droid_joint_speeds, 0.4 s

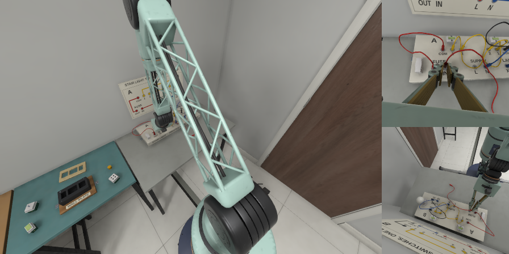R joints 10 47 133 0 -38 0, 779 -127 899, 61 -10 -79, -16 -99 0, 11. Torso joints 197. Base. Camera 42 157 1631, 55 -47 -69, -65 -76 0

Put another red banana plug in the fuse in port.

[-0.01, 0.06, 0.01, 0.05, -0.12, -0.05, 1.00, 0.000, 0.000, 0.000, 0.000]
